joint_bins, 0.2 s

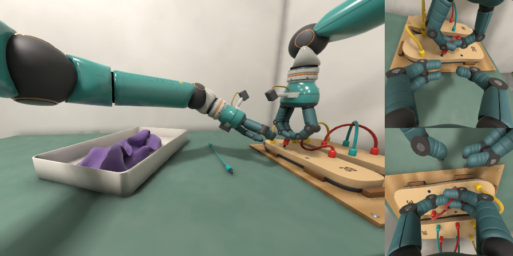R joints 124 67 -110 92 110 -69 35, 549 -244 60, 1 0 -100, 99 13 1, 0, tips 0 -7 129, 12 -1 129, -12 5 131. L joints 95 26 -68 62 -50 47 -143, 553 -184 62, -11 -87 -48, -98 1 20, 24, tips 0 21 129, 12 -20 130, -12 -20 131. Torso joints 423. Base. Camera 195 5 162, 98 5 -20, 6 -100 0

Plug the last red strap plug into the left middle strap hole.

126 128 128 127 127 129 127 1 128 128 128 128 128 128 128 128 128 128 128 128 128 128 128 128 49 128 128 128 128 128 128 128 128 128 128 128 128 128
